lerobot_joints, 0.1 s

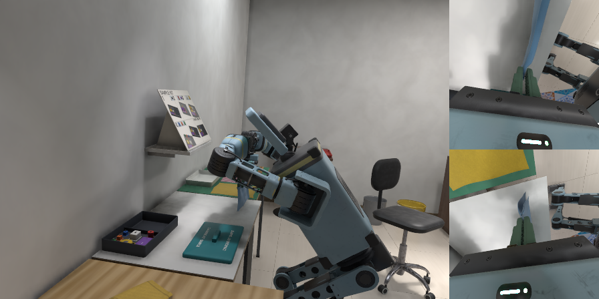R joints 140 56 -73 128 -67 106 -15, 390 -232 906, 0 1 -100, -100 -3 0, 2. L joints 146 4 -81 103 110 -97 13, 384 -53 904, 1 2 -100, -100 -4 -1, 7. Torso joints 227. Base. Camera 76 1581 1352, 23 -96 -16, -97 -25 6
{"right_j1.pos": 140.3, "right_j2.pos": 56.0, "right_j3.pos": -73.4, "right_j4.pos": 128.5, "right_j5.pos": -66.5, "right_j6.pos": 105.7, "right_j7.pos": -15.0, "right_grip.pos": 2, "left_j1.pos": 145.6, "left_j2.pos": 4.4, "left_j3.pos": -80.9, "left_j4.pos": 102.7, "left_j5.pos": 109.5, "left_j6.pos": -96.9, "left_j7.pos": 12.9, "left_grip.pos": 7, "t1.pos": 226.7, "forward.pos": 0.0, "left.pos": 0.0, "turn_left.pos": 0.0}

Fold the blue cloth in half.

{"right_j1.pos": 136.5, "right_j2.pos": 55.6, "right_j3.pos": -75.1, "right_j4.pos": 126.9, "right_j5.pos": -72.1, "right_j6.pos": 103.9, "right_j7.pos": -17.6, "right_grip.pos": 0, "left_j1.pos": 142.7, "left_j2.pos": 4.9, "left_j3.pos": -83.3, "left_j4.pos": 101.2, "left_j5.pos": 105.9, "left_j6.pos": -95.7, "left_j7.pos": 10.0, "left_grip.pos": 4, "t1.pos": 226.6, "forward.pos": 0.0, "left.pos": 0.0, "turn_left.pos": 0.0}
